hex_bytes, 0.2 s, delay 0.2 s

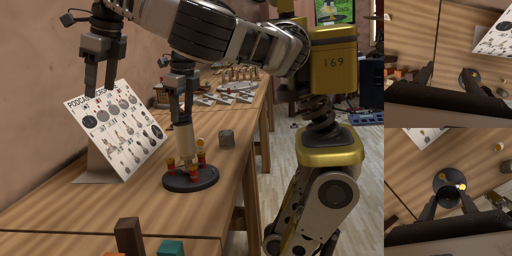R -61 236 960, -16 98 11, 57 0 82, 54. L -222 108 786, -32 94 12, 33 -1 95, 67. Base. Camera 1256, -4 28 96, 99 13 0

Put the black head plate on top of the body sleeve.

7F680082E800800800996800800800800800800647800800800
